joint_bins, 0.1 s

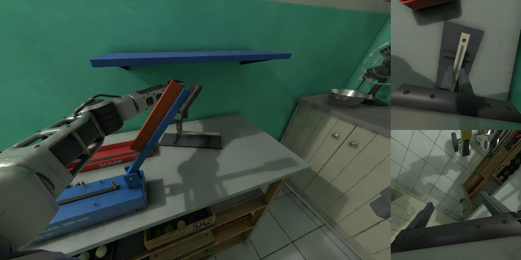R joints 129 66 -102 125 -64 100 -120, 319 -251 221, 0 0 -100, 0 100 0, 110. L joints 84 34 -79 52 81 -92 -56, 587 308 65, 0 0 -100, 95 30 0, 15. Torso joints 385. Base. Camera 122 34 427, 77 32 -56, 38 -93 0

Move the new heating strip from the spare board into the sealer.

128 128 128 128 128 128 128 255 128 128 128 128 128 128 128 0 128 128 128 128
